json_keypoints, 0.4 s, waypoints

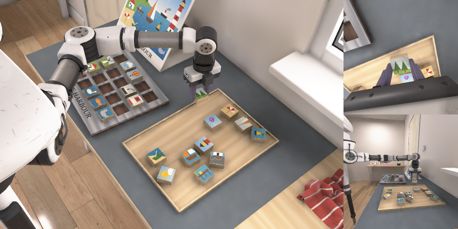R 789 -28 79, 0 0 -100, 96 -29 0, 44. Base. Camera 100 -552 982, 47 44 -76, 71 -71 3
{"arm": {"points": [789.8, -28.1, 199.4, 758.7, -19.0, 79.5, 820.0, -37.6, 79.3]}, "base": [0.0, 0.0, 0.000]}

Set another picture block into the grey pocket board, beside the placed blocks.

{"arm": {"points": [753.2, 79.3, 208.0, 734.3, 98.0, 87.9, 772.4, 59.7, 88.0]}}
